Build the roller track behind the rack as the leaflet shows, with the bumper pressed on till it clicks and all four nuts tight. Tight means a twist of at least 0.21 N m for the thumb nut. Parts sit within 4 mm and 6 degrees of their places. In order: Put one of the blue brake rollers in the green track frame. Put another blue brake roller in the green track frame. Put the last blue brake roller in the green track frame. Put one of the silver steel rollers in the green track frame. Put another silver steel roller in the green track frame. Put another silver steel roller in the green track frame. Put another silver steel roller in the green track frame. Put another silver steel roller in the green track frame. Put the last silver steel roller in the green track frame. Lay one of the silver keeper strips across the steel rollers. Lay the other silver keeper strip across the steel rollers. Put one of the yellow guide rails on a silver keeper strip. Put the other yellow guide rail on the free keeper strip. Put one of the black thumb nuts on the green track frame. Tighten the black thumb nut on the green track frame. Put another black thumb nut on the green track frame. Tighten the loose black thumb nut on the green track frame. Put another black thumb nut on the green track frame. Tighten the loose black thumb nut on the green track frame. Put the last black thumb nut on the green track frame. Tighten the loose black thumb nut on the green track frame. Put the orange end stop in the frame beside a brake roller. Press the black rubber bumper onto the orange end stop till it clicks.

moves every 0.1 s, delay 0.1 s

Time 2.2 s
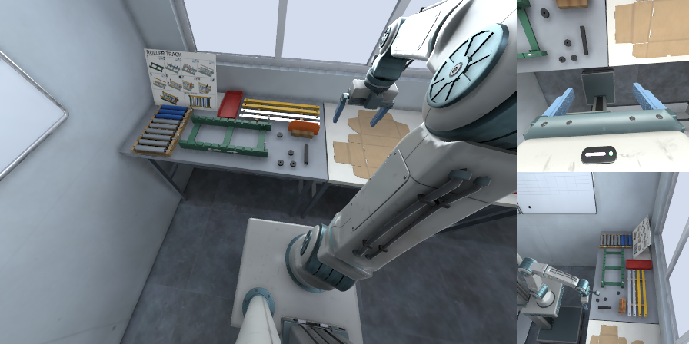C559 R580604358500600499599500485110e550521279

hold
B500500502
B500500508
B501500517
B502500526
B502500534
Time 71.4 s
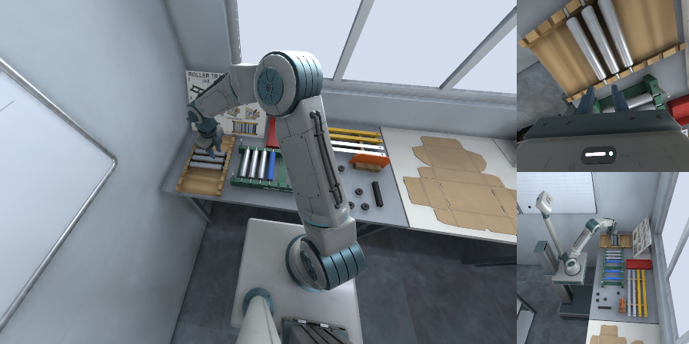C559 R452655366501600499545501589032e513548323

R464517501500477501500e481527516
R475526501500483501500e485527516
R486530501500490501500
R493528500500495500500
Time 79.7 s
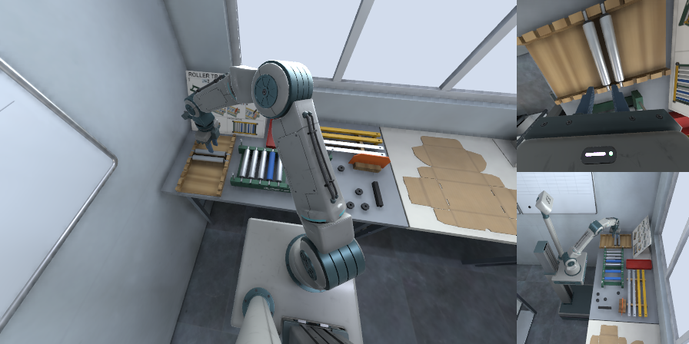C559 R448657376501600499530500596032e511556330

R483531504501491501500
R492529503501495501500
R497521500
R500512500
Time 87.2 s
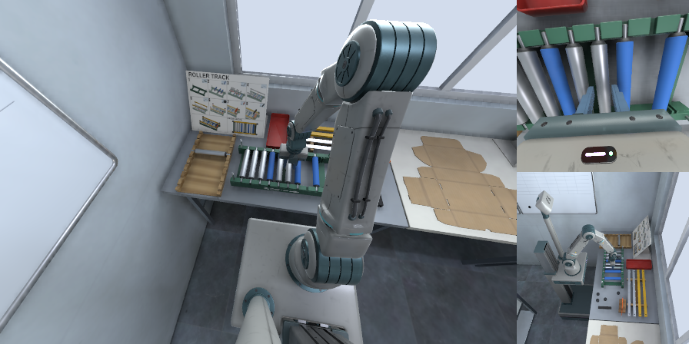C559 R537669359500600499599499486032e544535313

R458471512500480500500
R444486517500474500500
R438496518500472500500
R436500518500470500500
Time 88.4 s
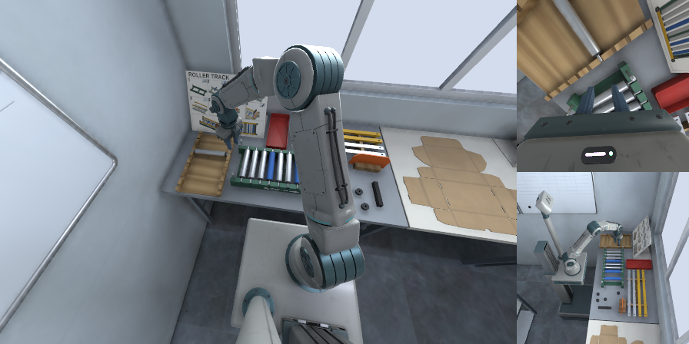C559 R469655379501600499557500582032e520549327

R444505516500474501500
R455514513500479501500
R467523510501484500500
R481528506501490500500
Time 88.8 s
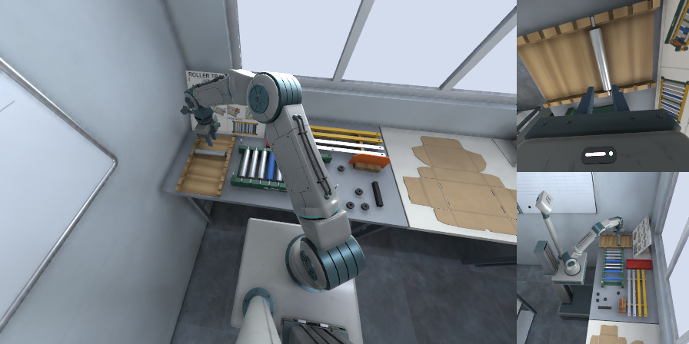C559 R446658386501600499523501597032e508564334

R490529503501495501500
R497524502
R499516500500500500500
R500507500
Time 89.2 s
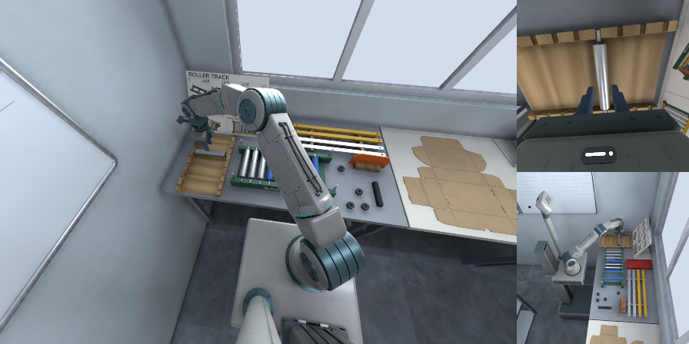C559 R441670387501600500513500599032e502573337

hold
R501500500
hold
R500502500
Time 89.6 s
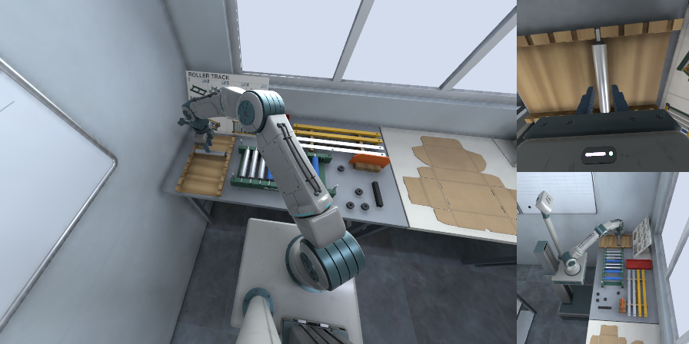C559 R440672387501600500514500599032e502575338

R500508500
R500515500
R500519500500500501500
R500519500
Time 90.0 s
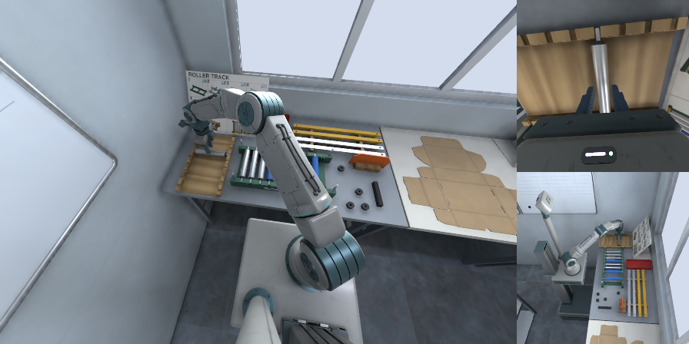C559 R440675387501600499514500599032e501576338

R501516500
R500512500
R500506500
R500502499500500500468
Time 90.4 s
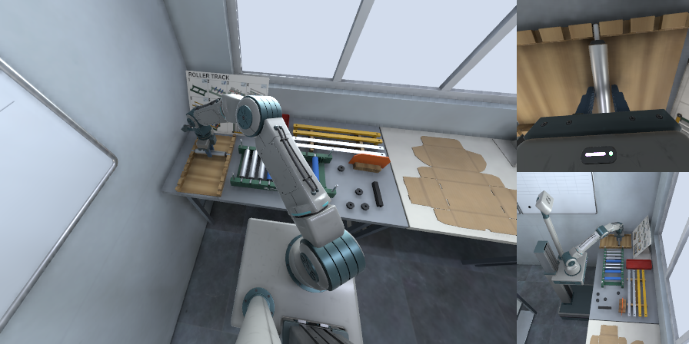C559 R441682387500600500514500599032e501580340

hold
hold
hold
R501497500
R501490500
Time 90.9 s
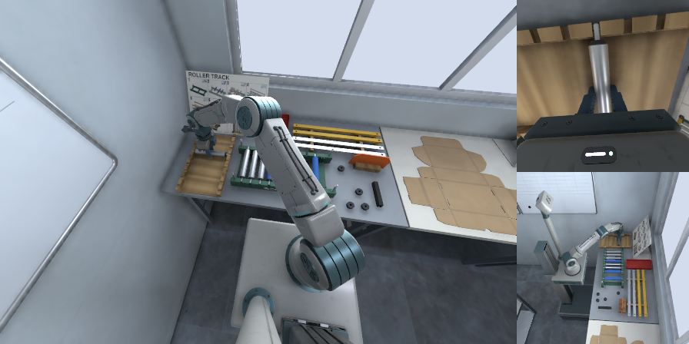C559 R440682387500600500514500599027e501580340

R500478500
R500463500
R503452499500501500500e511475493
R514448496500505500500
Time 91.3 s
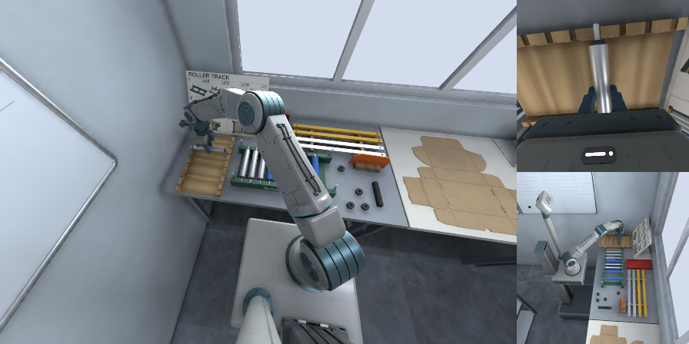C559 R441671387500600500514500599027e502575338

R528453493500510500500
R545470488500517500500
R557488485499522500500
R562498484499524499500
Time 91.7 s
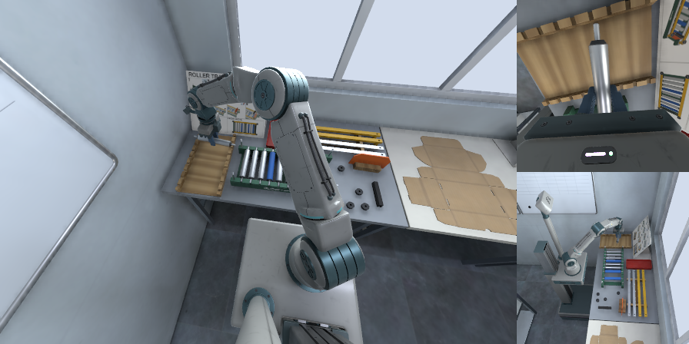C559 R451656385500600500527500596027e512559333

R562499485499524499500
R562499484500524500500
R563499484500524500500
R563499484499524500500
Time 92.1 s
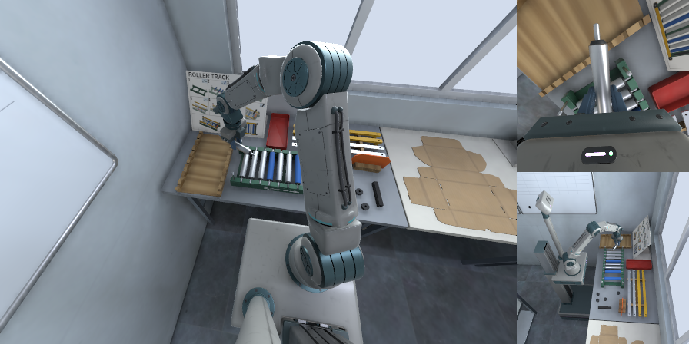C559 R480656377500600500562500578027e525545325

R562499484499524499500
R562499484500523499500
R562499484500523500500
R563499484500524500500
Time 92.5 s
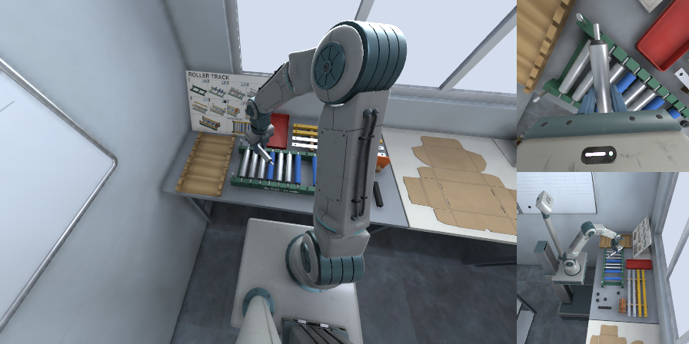C559 R503656370501600500583500556027e535536315

R563499485499524500500
R562499484499524499500
R562499484500524499500
R561501484500523499500
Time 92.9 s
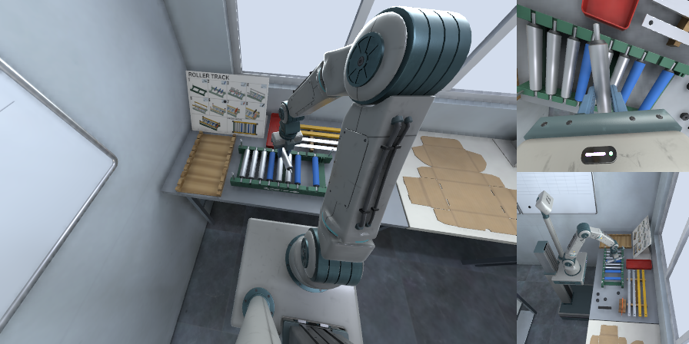C559 R532655363500600499598500520027e544531307

R557505485500521500500
R547515488500518500500
R535523492500514499500
R521529495500508499500
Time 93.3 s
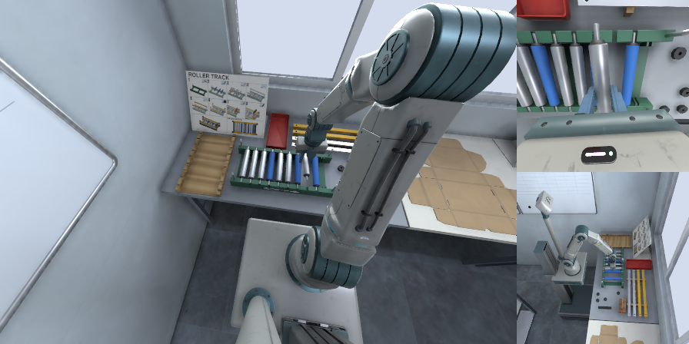C559 R553660357500600499600500491027e551530304

R510530497500504500500
R504524498
R501515499
R500506500
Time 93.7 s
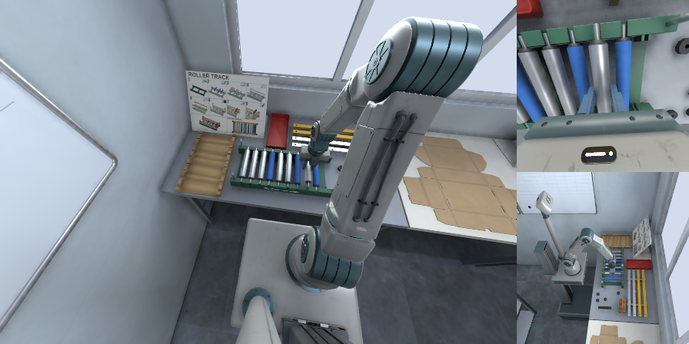C559 R558671355500600499599500485027e554535312

hold
hold
R500500500
R500505500
R500511501
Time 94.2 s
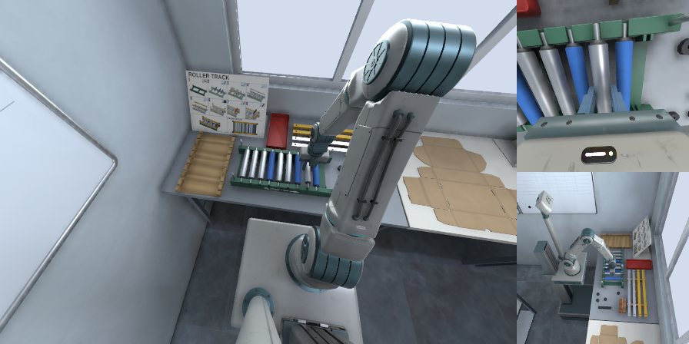C559 R558672356500600499599499485027e554536313

R500513501
R500510500
R500505499
hold
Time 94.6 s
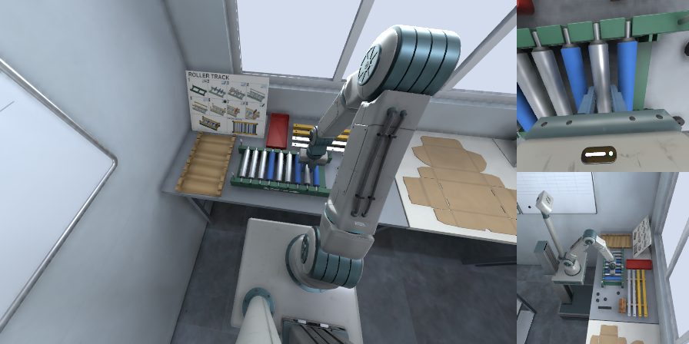C559 R558676356500600499599499486027e555539317

hold
hold
R500500500500500500514
R500500500500500500504
hold
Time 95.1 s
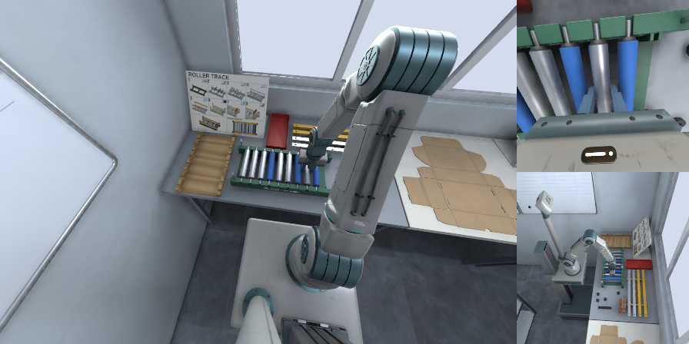C559 R558677356500600499599499486027e555539318

hold
R500495500
R500486500
R500471500
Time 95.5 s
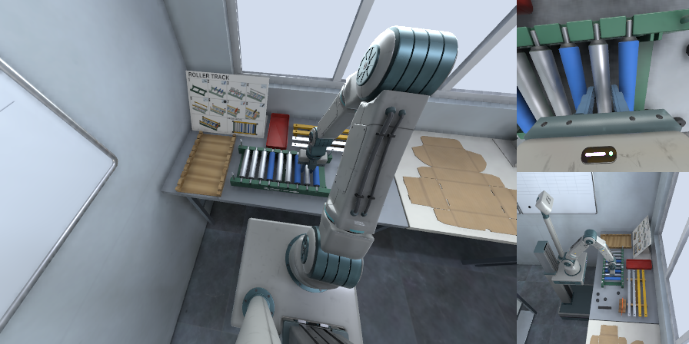C559 R558676356500600499599499486031e555538317

R500457499
R506453504500494500500
R517459512500484500500
R527473520499475500503
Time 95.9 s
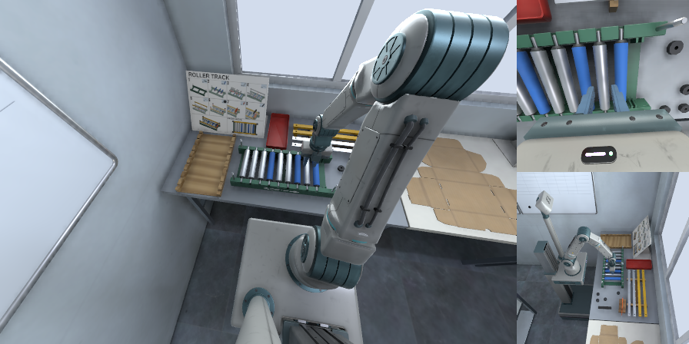C559 R558661356501600500599499488031e554531305

R533487523499470500500
R535496525499468500500
R535498525500467500500e529513511
R535498525500467500500e530514510
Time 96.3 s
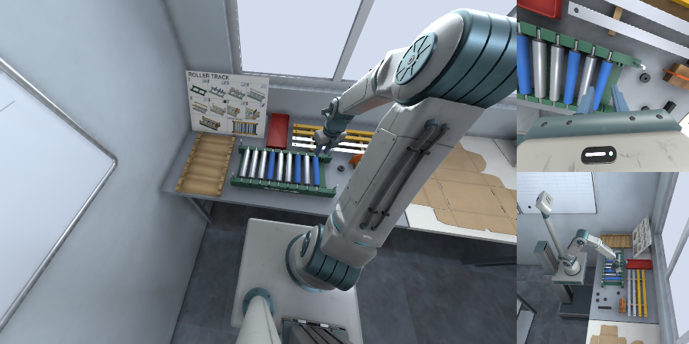C559 R569654364500600499597500523031e561532304

R535498524500467500500
R534498525500467499500
R534498525500467499500
R533498524500467500500
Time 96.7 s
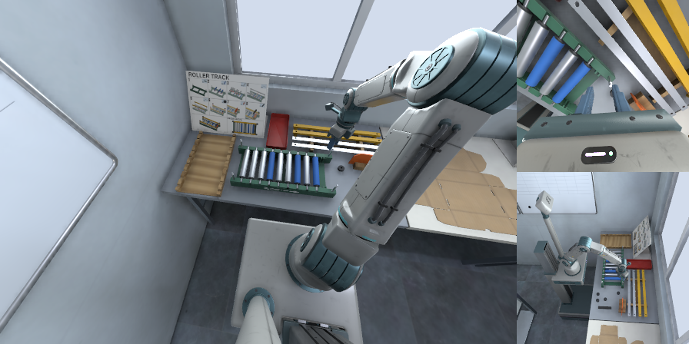C559 R585653375500600499572501570034e573538309

R533498523500469500500
R529499520500473500500
R523499517500478500500
R517499513501483500503
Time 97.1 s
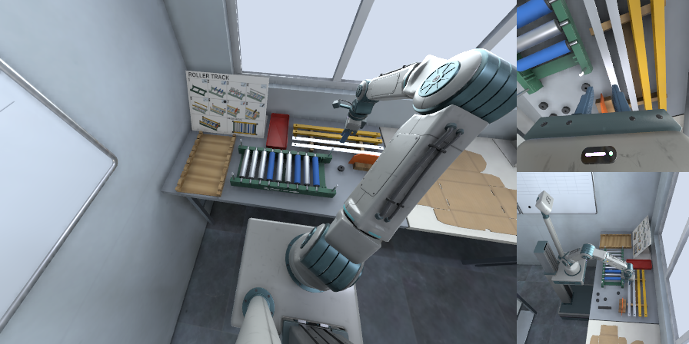C559 R598652384500600499539501592034e584546312

R512499508501488500500
R507499504500493500500
hold
R500500501500500500503
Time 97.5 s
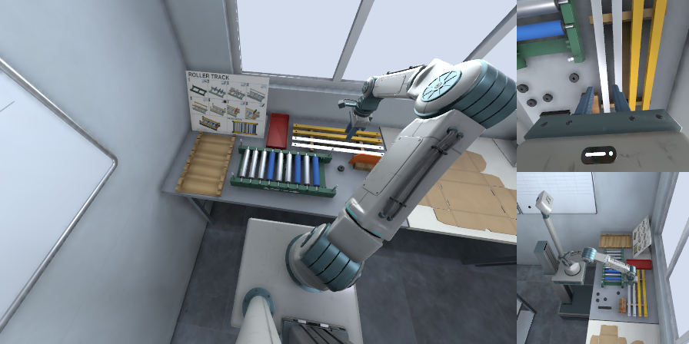C559 R604652389500600499516501599034e588550314

hold
hold
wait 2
R500508500
R500518500
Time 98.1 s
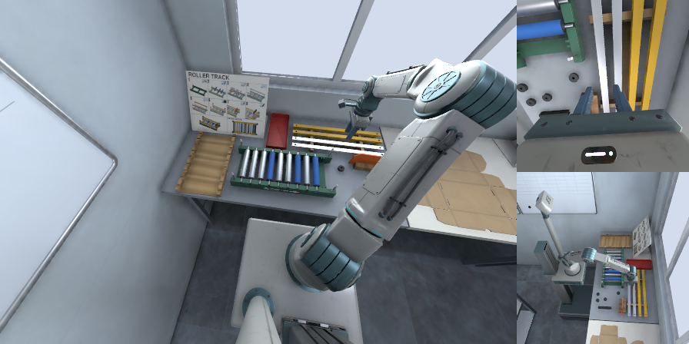C559 R604652389500600499516501599037e588550314

R500531500
R501538501
R501540500
R501536500501500500500
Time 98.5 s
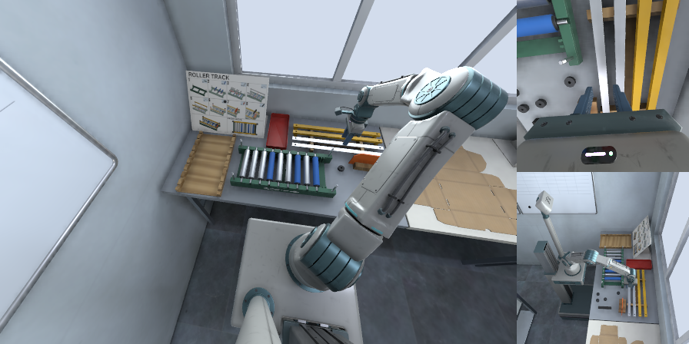C559 R605663389500600499516501599037e590555318

R500528500
R500521500
R500515500
R500511500
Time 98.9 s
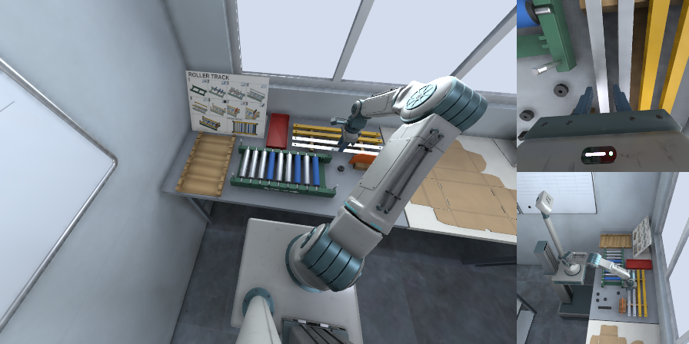C559 R605675389500600499516501599037e592561322

R500506500
R500502500500500500463
hold
hold
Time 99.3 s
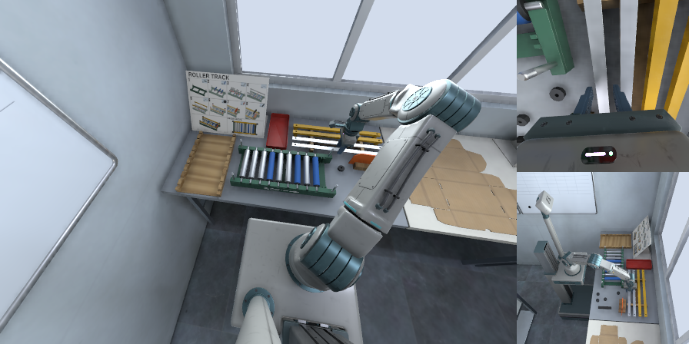C559 R605679389500600500516500599035e593563323

hold
R500498500
R500491500
R500480500
R500465499
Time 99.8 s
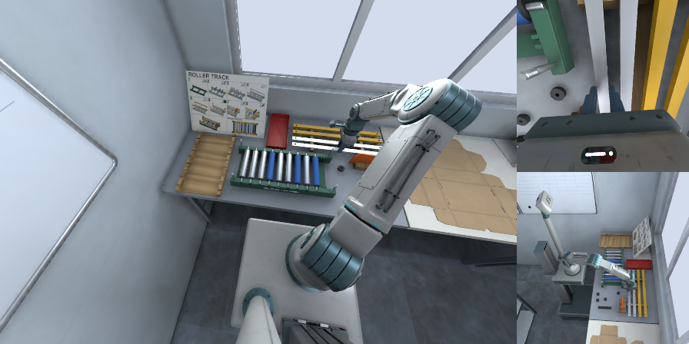C559 R605677389500600499516501599021e592562322

R498453499
R490446499
R478447499
R461462498
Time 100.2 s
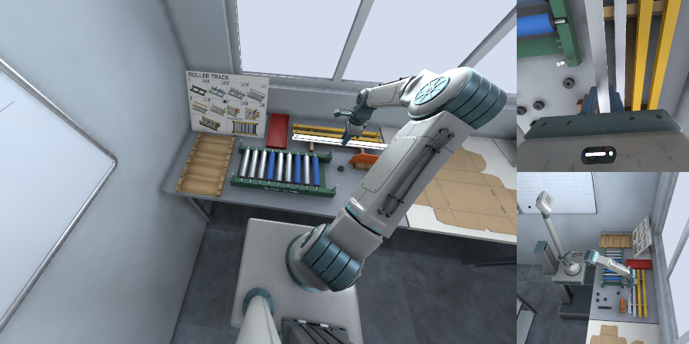C559 R603660389500600500516500599021e589553316

R445480498
R437493498499499500500
R436497498
R437499497
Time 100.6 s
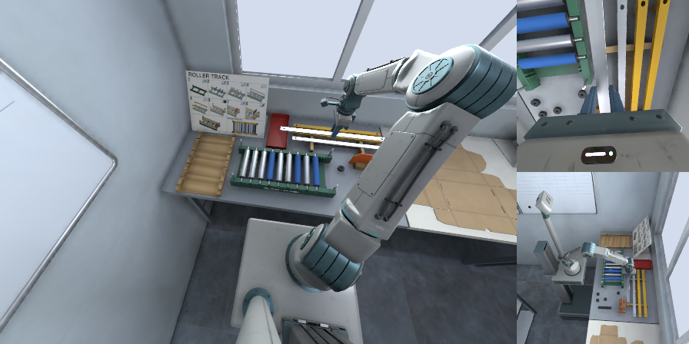C559 R586649388500600500516500599021e578544314

R437499497
R437499497500499500500e477495505
R439499497
R448499497
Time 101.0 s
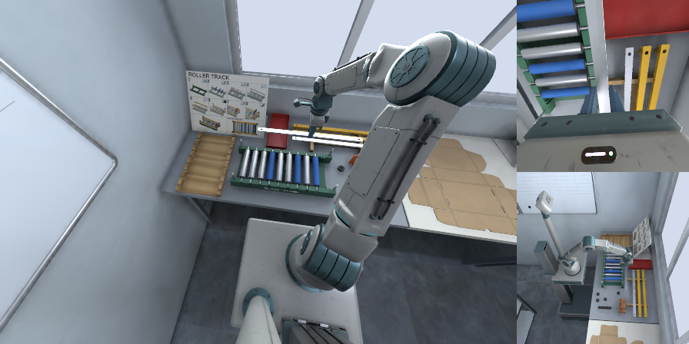C559 R557649387501600499515501599021e567540316

R456499498500499501500
R469503499
R480508499
R491512499
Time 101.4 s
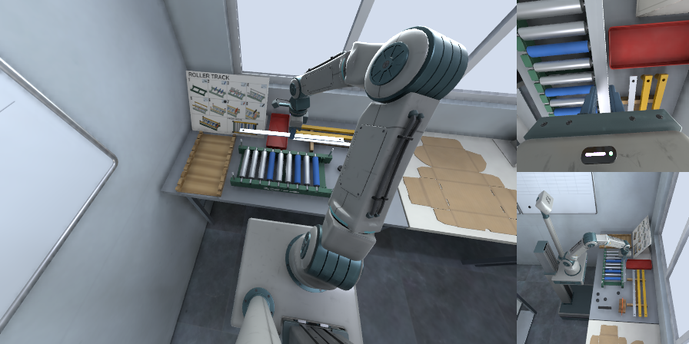C559 R538649387501600499514501599021e559540318

R496513500
R500510500
R501507500
R500505500
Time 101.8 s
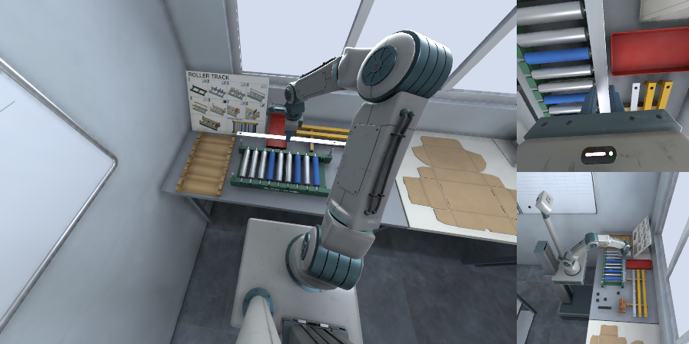C559 R535654386500600499514501599021e558542321

R500504500
R500502500
hold
hold
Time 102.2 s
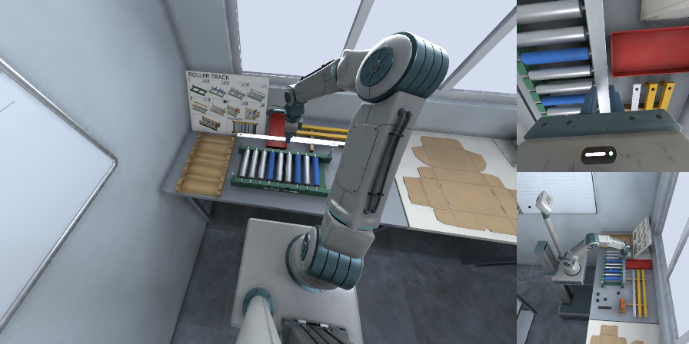C559 R536656387500600499514501599021e558543322

R500502495
R500504492
R501505492
R501506494
R500506497
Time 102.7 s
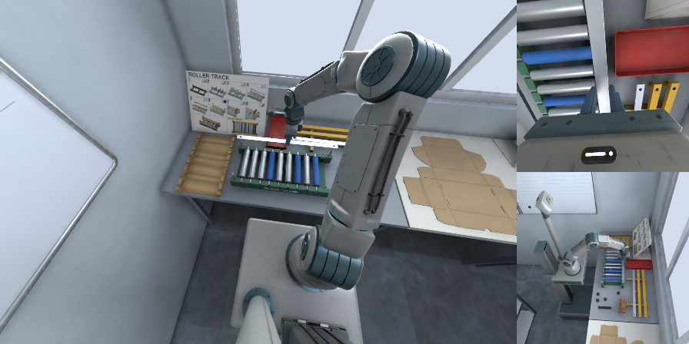C559 R536658384500600499514501599021e558542321

R500506499
R500506500
R500505500
hold
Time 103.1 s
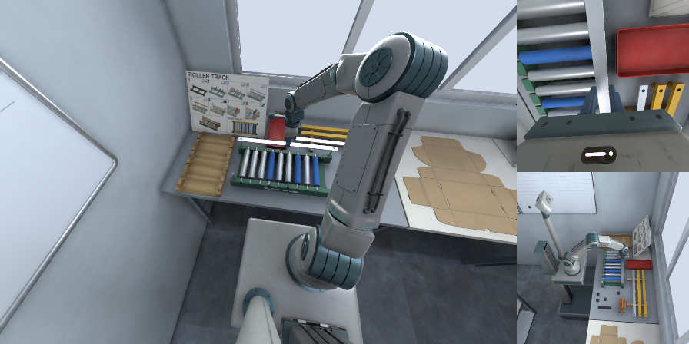C559 R536661383500600499514501599021e558543322

hold
R500500500
hold
R500501500
R500506499
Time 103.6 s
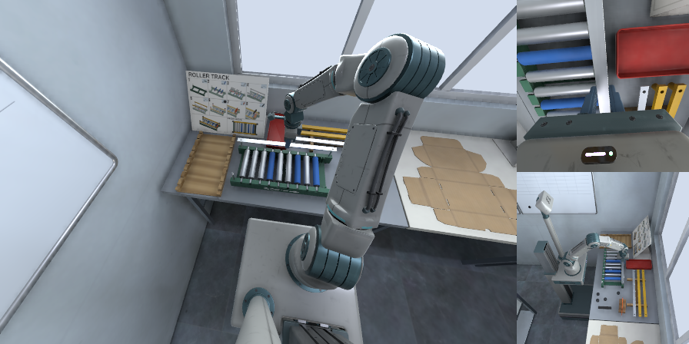C559 R536662383500600499514501599021e558544323

R500512499
R500516500
R501518500
R501517500
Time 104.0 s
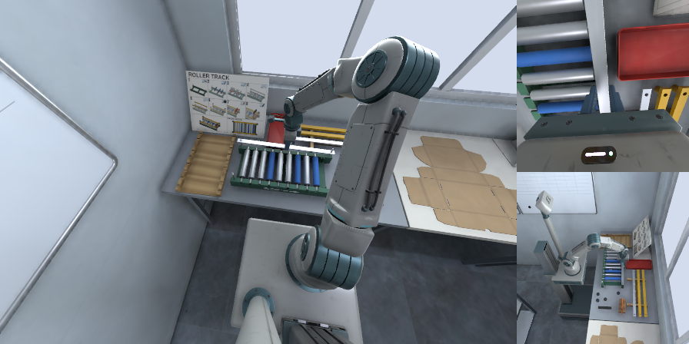C559 R535666383500600499514501599022e559546325

R501515500
R501519501
R501521501
hold
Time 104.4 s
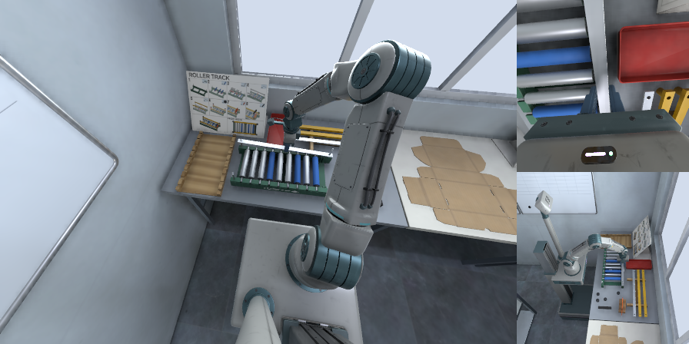C558 R536670384500600499514501599022e558548328

hold
hold
R500500500500500500500
hold
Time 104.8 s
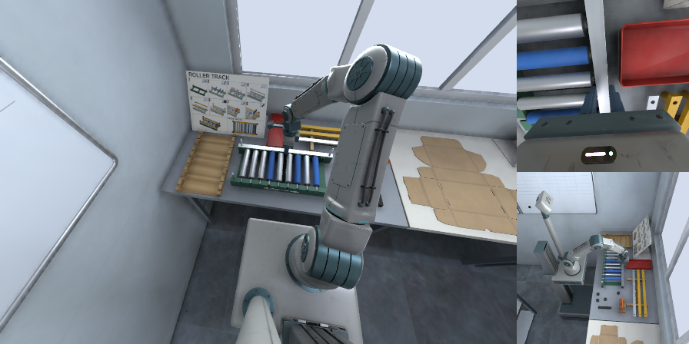C559 R536673384501600499514501599021e558550329

hold
hold
R501500500500500501515
R501500500500500501506
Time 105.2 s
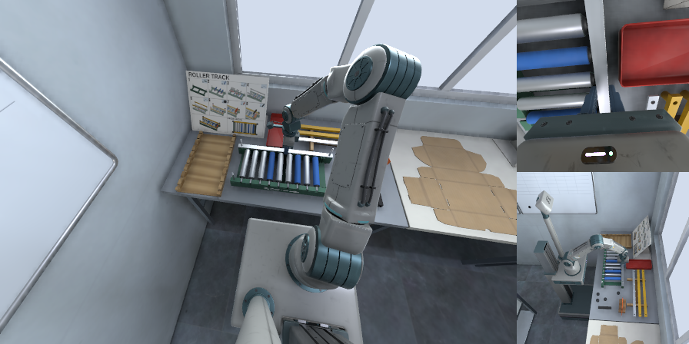C559 R536673384501600499514501599021e558550329

R501499499
R501491499
R501481499
R501466500
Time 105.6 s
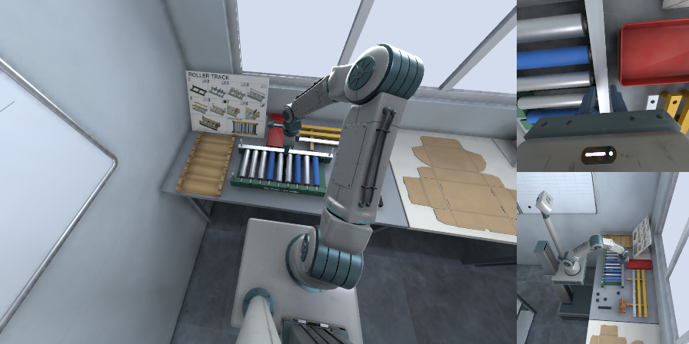C559 R536673384500600499514501599027e558549328

R505458501
R523463506
R544476510500501500503
R557488514
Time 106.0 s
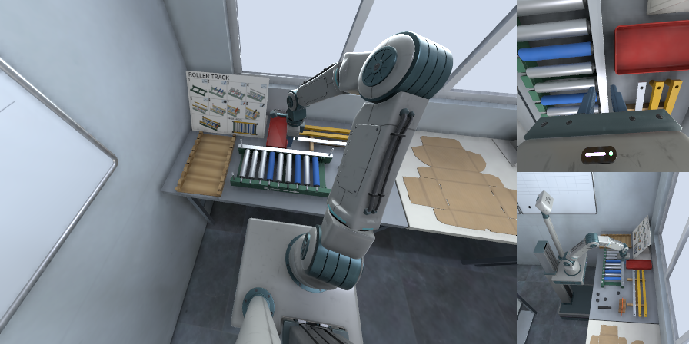C559 R540657385500600499514501599027e561542321

R561494515
R561497515
R562498515500500499503
R562498515
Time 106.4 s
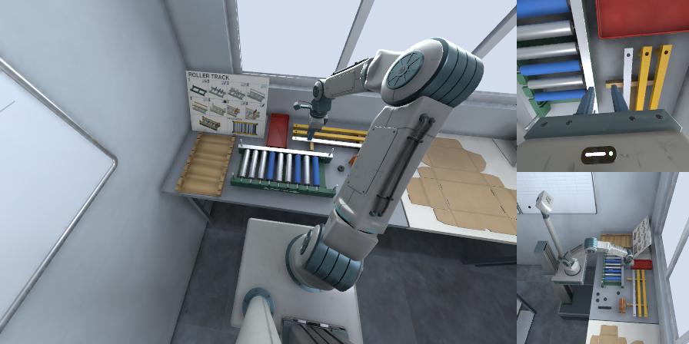C559 R564654390500600499515501599030e571545319

R561498515500501500500
R558498514
R553498512
R544499510
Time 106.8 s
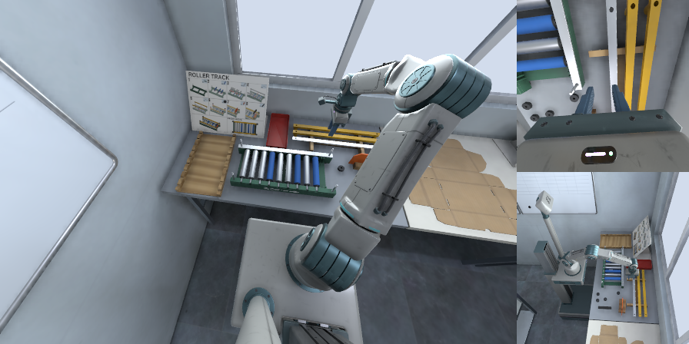C559 R589653396500600499516501599033e582551320

R535499508501500499503
R524499506
R516499504
R508500502
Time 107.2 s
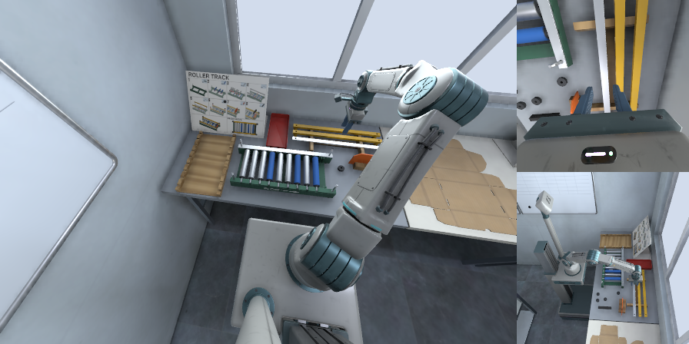C559 R604652399500600499516501599036e588557321

hold
hold
hold
hold
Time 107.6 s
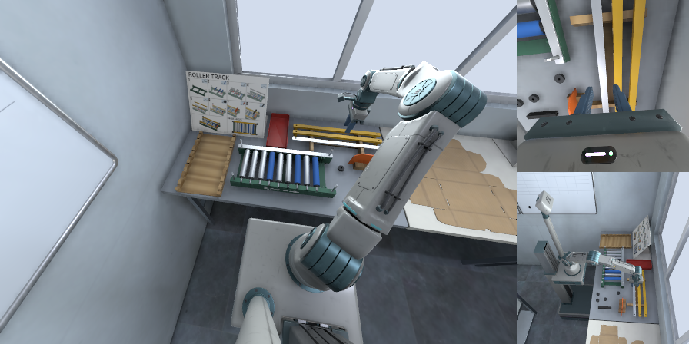C559 R607652400500600500516500599036e589558321

hold
R500508500
R500517500
R500530500
R500537500499501501500
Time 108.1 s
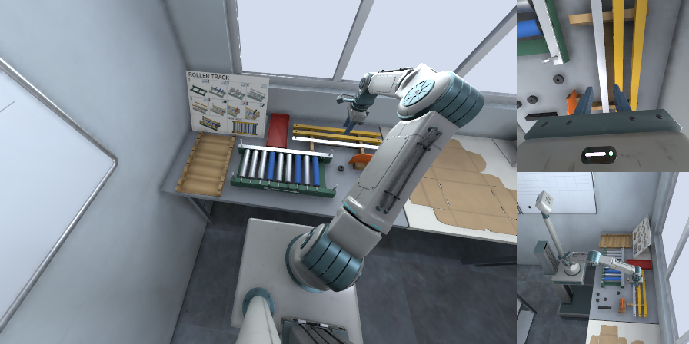C559 R607656400500600500516500599036e589559322

R500539501
R500536501
R500528500
R500520500
